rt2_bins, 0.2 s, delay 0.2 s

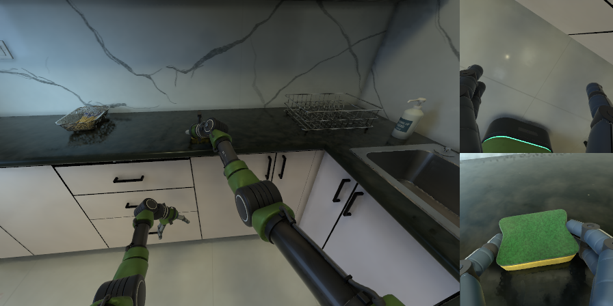R 953 59 883, 88 3 -48, 3 -100 0, 76, tips 0 -47 146, 12 45 146, -12 47 147. L 710 225 454, 9 -3 -100, 40 -91 7, 126, tips 0 75 145, 12 -74 147, -12 -74 147. Camera 124 -8 1296, 83 -8 -55, -10 -99 0

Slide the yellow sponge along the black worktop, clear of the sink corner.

0 128 128 128 128 128 128 69 128 117 128 128 138 128 128 139 128 128 128 128 128 128 128 0 128 128 128 128 128 128 128 128 128
